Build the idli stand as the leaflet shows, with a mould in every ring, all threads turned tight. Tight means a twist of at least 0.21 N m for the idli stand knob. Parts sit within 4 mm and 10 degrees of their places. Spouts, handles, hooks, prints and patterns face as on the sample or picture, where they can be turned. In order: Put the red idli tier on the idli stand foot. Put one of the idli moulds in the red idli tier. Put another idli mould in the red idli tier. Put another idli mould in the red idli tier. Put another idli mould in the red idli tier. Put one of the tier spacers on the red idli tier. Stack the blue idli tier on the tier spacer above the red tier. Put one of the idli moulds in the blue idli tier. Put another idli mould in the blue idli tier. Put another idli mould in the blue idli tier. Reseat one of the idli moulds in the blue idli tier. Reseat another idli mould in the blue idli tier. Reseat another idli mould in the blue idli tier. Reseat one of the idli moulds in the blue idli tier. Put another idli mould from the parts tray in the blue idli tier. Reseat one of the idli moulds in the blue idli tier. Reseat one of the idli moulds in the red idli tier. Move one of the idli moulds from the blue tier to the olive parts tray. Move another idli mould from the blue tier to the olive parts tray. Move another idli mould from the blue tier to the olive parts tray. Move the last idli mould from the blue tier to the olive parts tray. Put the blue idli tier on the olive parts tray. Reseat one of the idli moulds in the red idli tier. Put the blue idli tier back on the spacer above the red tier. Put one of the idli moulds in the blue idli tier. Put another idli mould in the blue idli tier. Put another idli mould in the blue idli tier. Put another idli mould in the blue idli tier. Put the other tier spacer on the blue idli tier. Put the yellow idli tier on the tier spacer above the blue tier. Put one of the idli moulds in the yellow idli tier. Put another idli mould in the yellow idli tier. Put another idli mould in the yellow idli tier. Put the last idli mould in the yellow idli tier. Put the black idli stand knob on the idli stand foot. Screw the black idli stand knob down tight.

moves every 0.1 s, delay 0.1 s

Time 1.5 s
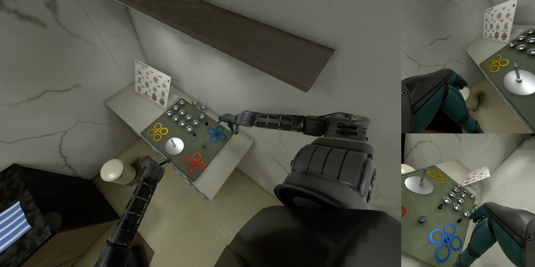C563 R543697360508600504429503570096t515488623i521606624m504606625r487607622e624602302 L432693296500600500577500436096t515512623i521394624m504394625r487393622e432628191

R501506476493495497500e497536459
R499504473492494499500e494535459
R498504471491492501500e491532459
R496502471491490502500e488530461
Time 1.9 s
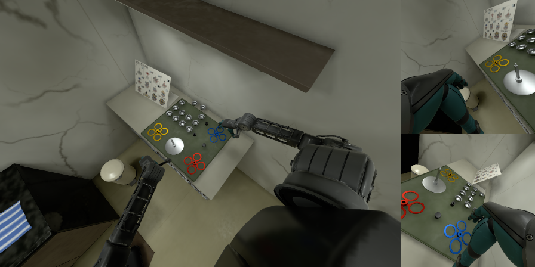C563 R543700350511599495424512564096t515488623i521606624m504606625r487607622e623617286 L432693296500600500577500436096t515512623i521394624m504394625r487393622e432628191

R494500472492489504500e486527463
R493499473494489505500e485523465
R494498474495490506500e485520467
R493497477496490507500e485516471
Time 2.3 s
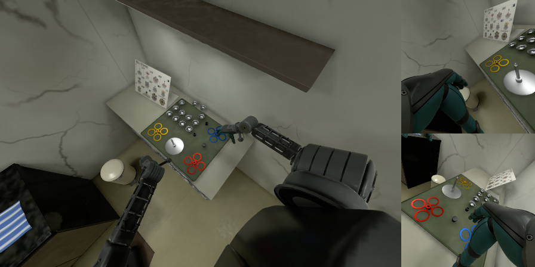C563 R540699338507599486415513551096t515488623i521606624m504606625r487607622e617628271 L432693296500600500577500436096t515512623i521394624m504394625r487393622e432628191

R493497480497491507500e486514476
R494497484498492506500e488510481
R495497488498494505500e490508485
R497497492499496504500e493505490
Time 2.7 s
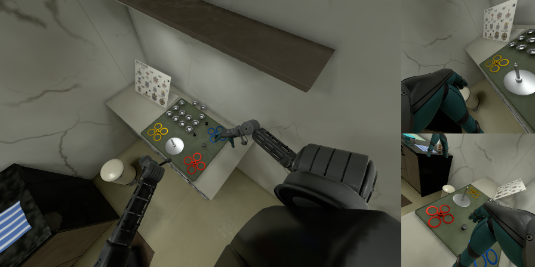C563 R537698330500598483409507540096t515488623i521606624m504606625r487607622e612633260 L432693296500600500577500436096t515512623i521394624m504394625r487393622e432628191

R498499496e496503494
R499500498
hold
hold
hold
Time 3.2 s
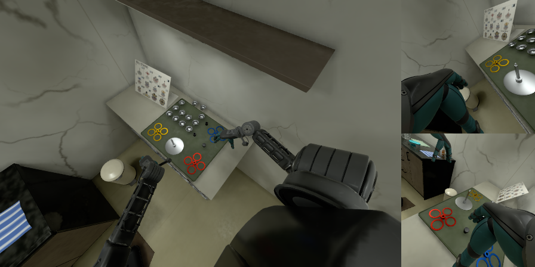C563 R537698329497598482408504538096t515488623i521606624m504606625r487607622e610635258 L432693296500600500577500436096t515512623i521394624m504394625r487393622e432628191

hold
R500499500
Re501504500 L500499500e498504500
Re502507500 Le497506499
Re503509501 Le497508499
Re503509501 Le497509499
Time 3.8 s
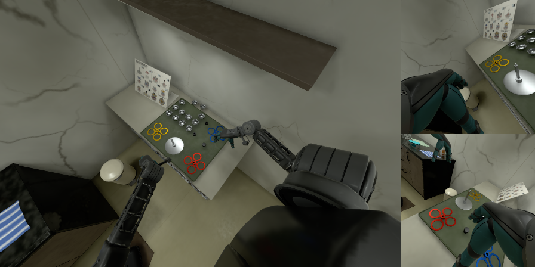C563 R531695331497598482408504538096t515488623i521606624m504606625r487607622e604634260 L426691298500600500577500436096t515512623i521394624m504394625r487393622e425627193

Re503511501 Le496510499
Re503513501 Le495512499
Re504514501 Le495513499
Re504516502 Le495514500
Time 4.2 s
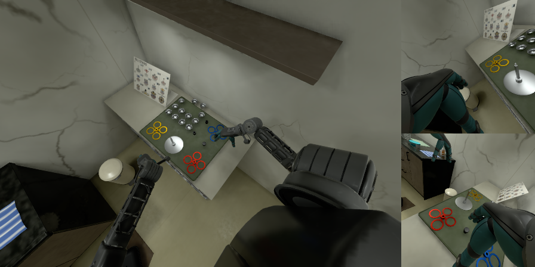C564 R536691329497598482408505538096t515488623i521606624m504606625r487607622e611634258 L431686297500600500577500436096t515512623i521394624m504394625r487393622e429626191

Re504517502 Le494515500
R500499500e504519503 Le494516500
Re504520503 Le494517500
Re504520504 Le495517501
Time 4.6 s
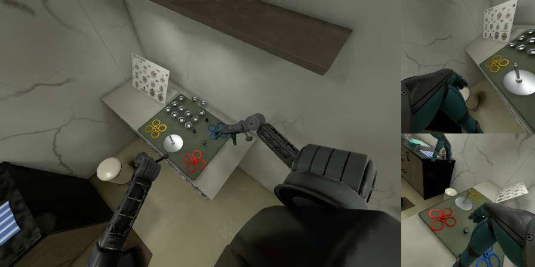C563 R539682332498598482407505538096t515488623i521606624m504606625r487607622e615632262 L434678299500600500577500436096t515512623i521394624m504394625r487393622e430624193

Re504520504 Le495517501
Re503520505 Le495517501
Re503520505 Le495517502
Re503520505 Le495516502
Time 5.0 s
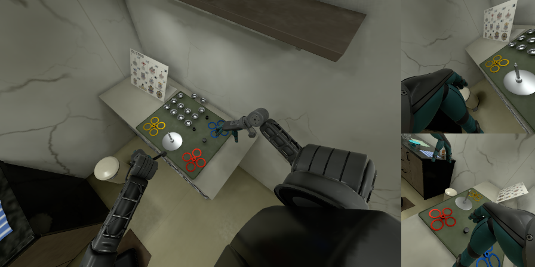C563 R537669329497598482408505538096t515488623i521606624m504606625r487607622e615627259 L432665297500600500576500435096t515512623i521394624m504394625r487393622e425618191

R500500501e503520506 L500500500e495516502
Re502520506 Le496516503
Re502520507 Le496516503
Re502520507 Le496516504
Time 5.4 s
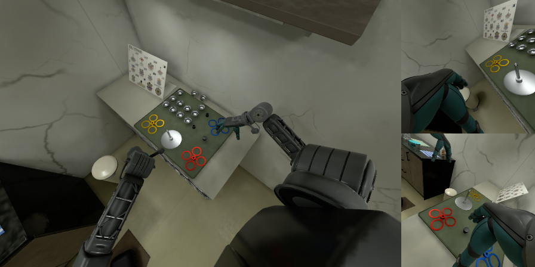C563 R536664331498598482407505537096t515488623i521606624m504606625r487607622e616630264 L432660297500600500577500437096t515512623i521394624m504394625r487393622e424619192

Re502521507 Le496516504
Re502521508 L500500500e496515504
Re501519508 Le496514504
R500500500e501517507 Le497512503
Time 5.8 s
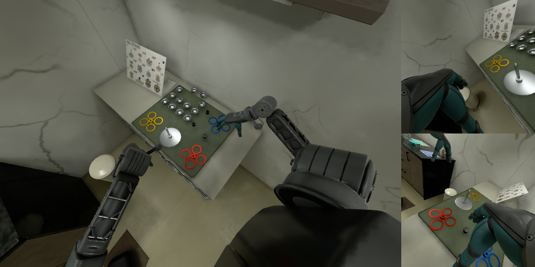C563 R538652332497598482408505539096t515488623i521606624m504606625r487607622e618627267 L433648300500600500576500435096t515512623i521394624m504394625r487393622e422614197

Re501514506 L500501500e498510503
R500501500e501511505 Le498509503
Re500509504 Le499507502
hold
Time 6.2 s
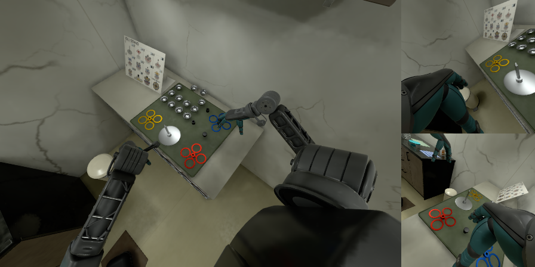C563 R537652329497598482408505539096t515488623i521606624m504606625r487607622e616632265 L431647297500600500576500435096t515512623i521394624m504394625r487393622e419617196

Re500505502 Le499504501
hold
hold
hold
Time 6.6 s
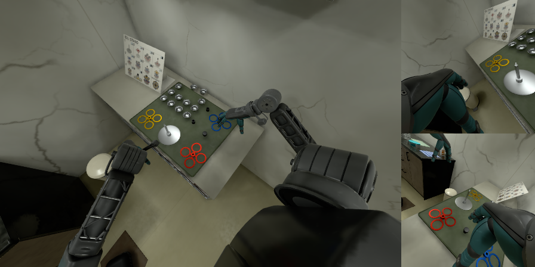C563 R541649331498598482407505538096t515488623i521606624m504606625r487607622e621631271 L436645298500600500577500436096t515512623i521394624m504394625r487393622e425616196

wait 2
B502500500
B511500498
B524500496
B539500494
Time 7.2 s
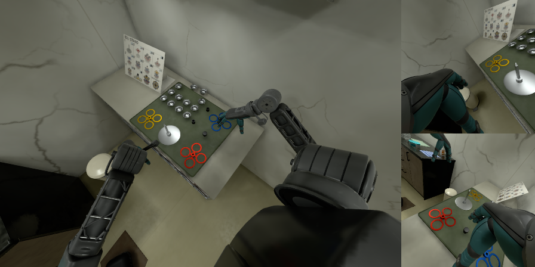C563 R541649331498598482407505538096t515488623i521606624m504606625r487607622e621631271 L435645298500600500577500436096t515512623i521394624m504394625r487393622e424616197

B551500492
B560500491
B566501490
B568502490
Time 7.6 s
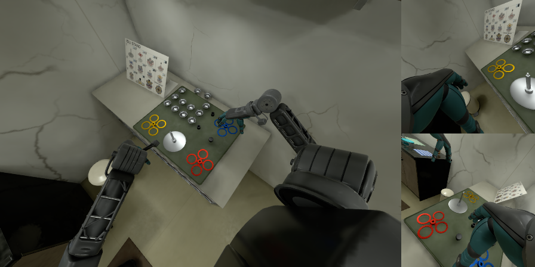C563 R535646331498598482407505537096t515488623i521606624m504606625r487607622e615628270 L430642297500600500577500436096t515512623i521394624m504394625r487393622e419613196

B567502489
B563502490
B556502491
B546502493
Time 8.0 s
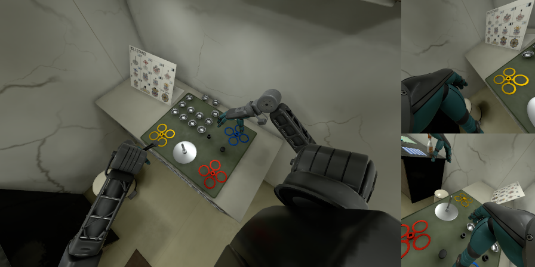C563 R536646335497598482408505538096t515488623i521606624m504606625r487607622e616628274 L430642302500600500577500436096t515512623i521394624m504394625r487393622e419613201

B533502495
B519502497
hold
hold
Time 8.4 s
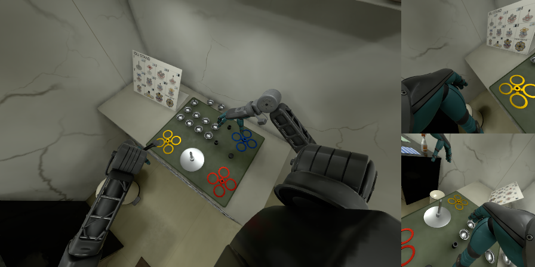C563 R542645332498598482407505538096t515488623i521606624m504606625r487607622e622627271 L436640299500600500577500436096t515512623i521394624m504394625r487393622e426612197

hold
hold
hold
hold
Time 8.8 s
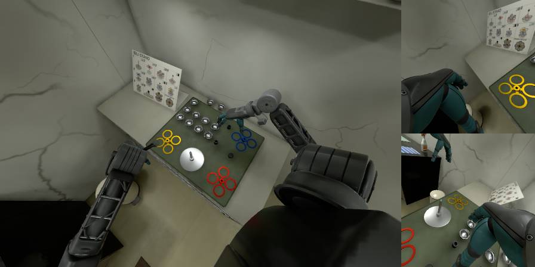C563 R537645333498598482407505537096t515488623i521606624m504606625r487607622e618627273 L432640299500600500577500436096t515512623i521394624m504394625r487393622e422612197

hold
Rm500499500
Ri498500500m500488501r500494501
Ri496500500m500457488r500467498
Ri495500500m502442464r502438474
